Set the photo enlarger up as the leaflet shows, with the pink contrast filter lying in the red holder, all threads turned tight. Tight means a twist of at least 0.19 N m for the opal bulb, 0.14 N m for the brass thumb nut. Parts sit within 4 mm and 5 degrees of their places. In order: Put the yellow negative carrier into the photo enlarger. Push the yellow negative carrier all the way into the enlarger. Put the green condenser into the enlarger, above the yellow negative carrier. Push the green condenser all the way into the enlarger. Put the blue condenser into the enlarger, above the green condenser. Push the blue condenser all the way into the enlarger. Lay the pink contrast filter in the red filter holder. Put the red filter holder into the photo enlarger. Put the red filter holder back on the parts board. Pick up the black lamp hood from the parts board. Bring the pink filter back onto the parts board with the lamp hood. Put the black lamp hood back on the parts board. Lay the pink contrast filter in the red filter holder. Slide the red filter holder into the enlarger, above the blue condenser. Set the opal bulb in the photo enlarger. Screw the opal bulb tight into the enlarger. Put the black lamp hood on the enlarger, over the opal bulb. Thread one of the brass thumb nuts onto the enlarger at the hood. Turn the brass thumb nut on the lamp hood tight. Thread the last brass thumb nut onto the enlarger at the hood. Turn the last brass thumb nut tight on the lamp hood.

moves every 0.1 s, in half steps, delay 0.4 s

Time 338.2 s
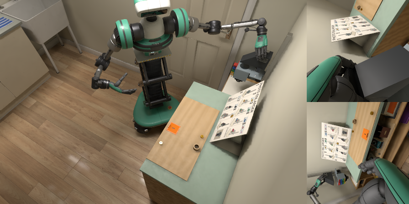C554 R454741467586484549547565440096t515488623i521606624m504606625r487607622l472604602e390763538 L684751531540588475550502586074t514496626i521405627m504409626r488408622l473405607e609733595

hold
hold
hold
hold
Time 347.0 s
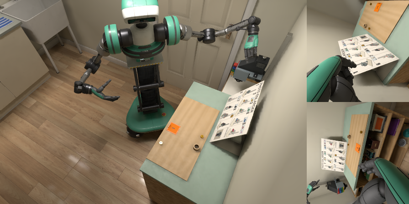C554 R428741454590484540541565436096t515488623i521606624m504606625r487607622l472604602e372763530 L651727502538588471559501581072t515512623i516395624m506455582r489460579l478459585e595733569

Ll501500498
Ll500500499
Lr500499499l500499499
hold
Ll500499499
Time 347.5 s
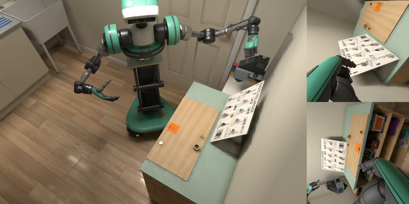C554 R428741454590484540541565436096t515488623i521606624m504606625r487607622l472604602e372763530 L651727502538588471559501581071t515512623i516394624m506456575r490460568l479462562e595733569

hold
L494502497t500491502i500509502
L481506493t500485502i500515502
L462512484t500484501i500516501
L439520473498500498500t500489500i500512500
L421528462t499491500i499511500
L407532456498500498500t499489500i499512500
L402534454498502498500t500488500i500512500
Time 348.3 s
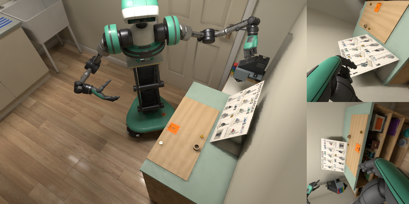C554 R428741454590484540541565436096t515488623i521606624m504606625r487607622l472604602e372763530 L649728501538588471559501581056t515502625i516406626m506456575r490460566l479461560e594735570

L402536452t500490500i500511500
L404536450498502500500t500491500i500506500e472534512
L404536448496500499500t500501500e476526513
L404536448496500497500t501489498i501514497m500500498r500500498l500500499e479522509
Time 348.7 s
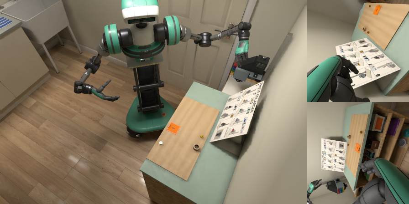C554 R428741454590484540541565436096t515488623i521606624m504606625r487607622l472604602e372763530 L635733495540587471559501581038t515491625i515418626m506456575r490460566l479461560e589743571

L406536448t500498500i500502500m500500499r499500500l500501500
L409534447498502498500t501492499i501508499r500500499l500500499
L409536445t500501500i500494501m500500501r500500501l500500501
L409534443496502499500t500501500
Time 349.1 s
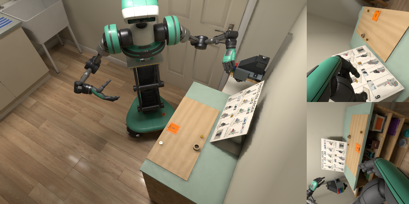C554 R428741454590484540541565436096t515488623i521606624m504606625r487607622l472604602e372763530 L613741483541586469559501581024t515481625i515428626m506456575r490460566l479461560e583752574

L410534441496500497500
L411536441i499498500
L412536439498502498500
L414536437496502497500
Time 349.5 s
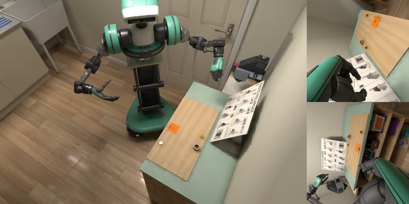C554 R428741454590484540541565436096t515488623i521606624m504606625r487607622l472604602e372763530 L594749472543585468559500580015t515475624i516433625m506457574r490460566l478461559e582753573

L416534435e511500437
L417534434e499514425
L419536432498500498500e484528417
L419536430496500497500e468538415
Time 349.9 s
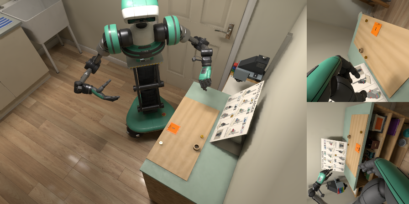C554 R428741454590484540541565436096t515488623i521606624m504606625r487607622l472604602e372763530 L577755461544584467560500580018t515477624i515430625m506456574r490460566l478461560e585751568

L419536428496500497500e454544415
L419534428496502497500
L422534426
L424536426498500498500
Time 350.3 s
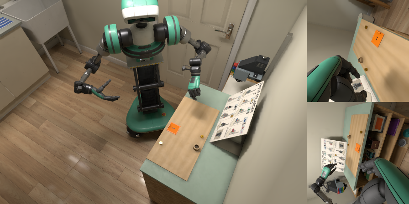C554 R428741454590484540541565436096t515488623i521606624m504606625r487607622l472604602e372763530 L558763446546582466560500580018t515477624i515430625m506456574r490460566l478461560e583755549

L424536424499500496500
L424536422497500495500
L426536421
L428536421498500498500
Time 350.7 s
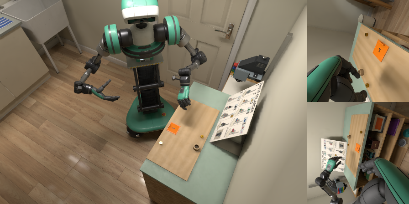C554 R428741454590484540541565436096t515488623i521606624m504606625r487607622l472604602e372763530 L543769433547581464560500580018t515477624i515430625m506456574r490460566l478461560e574761536

L431536419498502498500
L431536417497502495500
L431538417e441472433
L433536418498500498500e441462433
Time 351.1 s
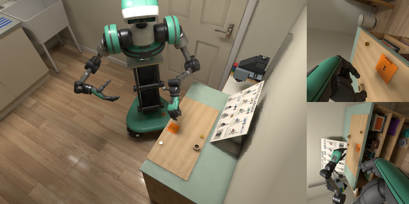C554 R428741454590484540541565436096t515488623i521606624m504606625r487607622l472604602e372763530 L525777416548580463560500580018t515477624i515430625m506456574r490460566l478461560e557764518

L441532421498500498500e434460438
L447528430498500498500
L463522448
L479514467498500500500
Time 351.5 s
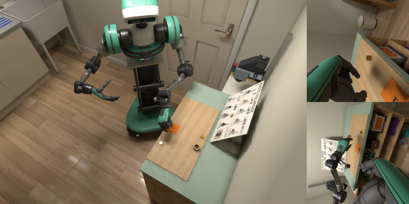C554 R428741454590484540541565436096t515488623i521606624m504606625r487607622l472604602e372763530 L510785400550578462561500579018t515477624i515430625m506456574r490460566l478461560e544759505

L494508485
hold
hold
hold
